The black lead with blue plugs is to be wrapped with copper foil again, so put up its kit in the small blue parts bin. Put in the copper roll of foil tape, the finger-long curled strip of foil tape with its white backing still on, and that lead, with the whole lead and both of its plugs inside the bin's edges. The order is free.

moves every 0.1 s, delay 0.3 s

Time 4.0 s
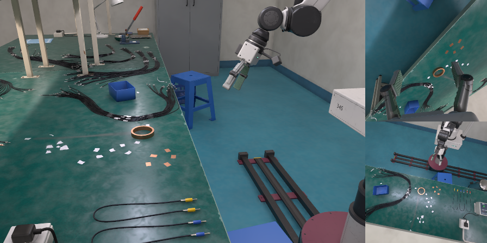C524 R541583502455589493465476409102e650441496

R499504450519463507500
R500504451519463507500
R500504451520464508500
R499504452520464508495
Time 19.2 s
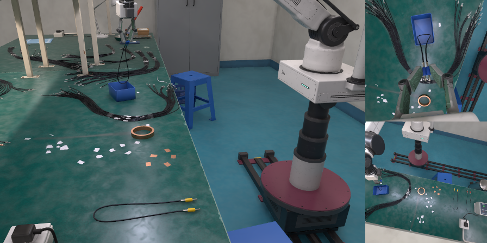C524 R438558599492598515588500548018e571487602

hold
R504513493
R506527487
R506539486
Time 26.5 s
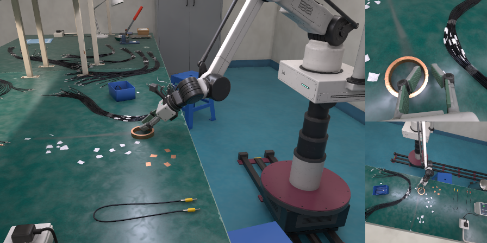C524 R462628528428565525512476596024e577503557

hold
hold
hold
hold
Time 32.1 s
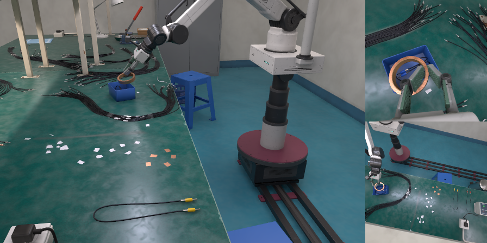C524 R426604632436576512481470594009e561496676

R498500499
hold
hold
hold
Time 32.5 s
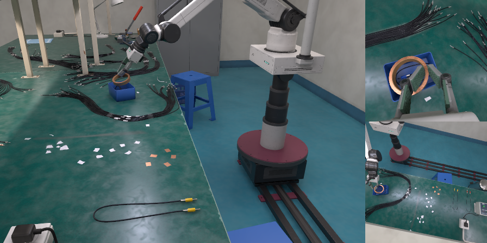C524 R422604631439578508475470592009e559499676

R500511502
R499522503
R499533503
R499536502
R500533501
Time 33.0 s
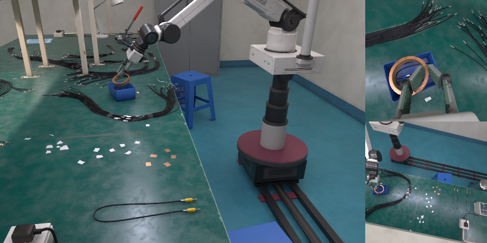C524 R422607631438578508475470592009e558501676

R500529500
R501525500
R501521500
R500515500
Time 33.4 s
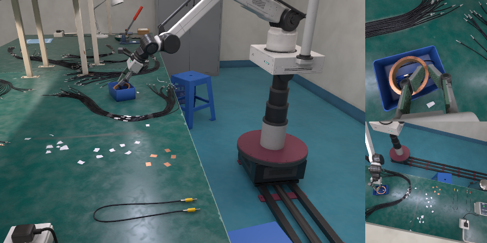C524 R421619632438578509475470592009e555508675

hold
R500502500
R500500500501500500500
hold
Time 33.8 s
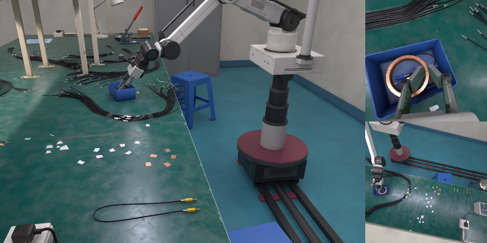C524 R422625632438578508475471592009e554512674

hold
hold
R500501500500500500510
R500501500500500500508
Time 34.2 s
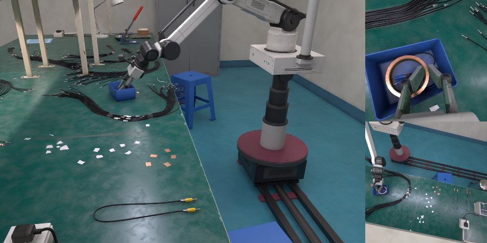C524 R422625632439578509475470592009e554512674

hold
hold
R500495500
R500481500
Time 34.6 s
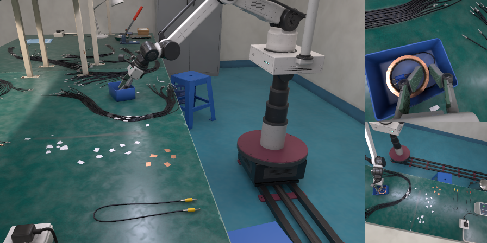C524 R422625632439578509475470592017e554512674

R502465501
R506455505500501501500
R512455510499504502500
R520464517498511504500
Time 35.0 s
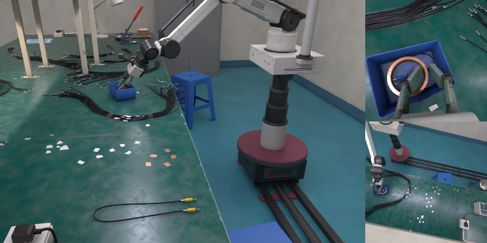C524 R422620632439578509475470592017e555508675

R528475524496517505503
R535485529496520507500
R538490533496521507503
R541492534496522507500
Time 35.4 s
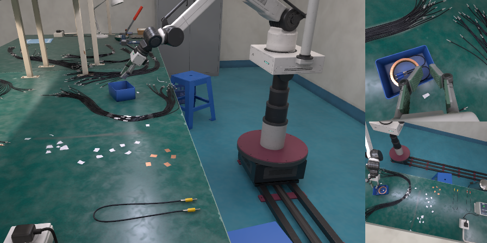C524 R428606637437576514486472595019e561495677

R541493534495523507500
R541496534495523507500
R541499535496522507504
R541503535496522507500
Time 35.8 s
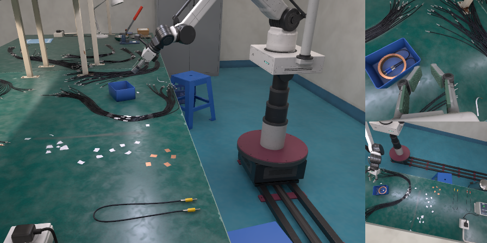C524 R442603649435572526513477596022e568484679

R541507534496522507500
R540511533495523507500
R539515533495523507503
R538519532496523507500
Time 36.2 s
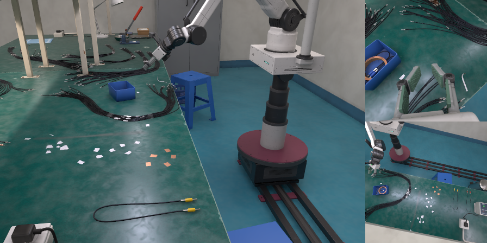C524 R457603661437568539540485590026e572479679

R536522529496522506500
R530524524496519505500
R523521518497515504500
R513514511
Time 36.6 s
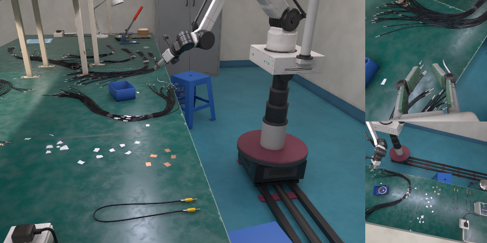C524 R470609672443565551564495577029e572479679

R506507504500505501500
R501502501500502500500
hold
hold
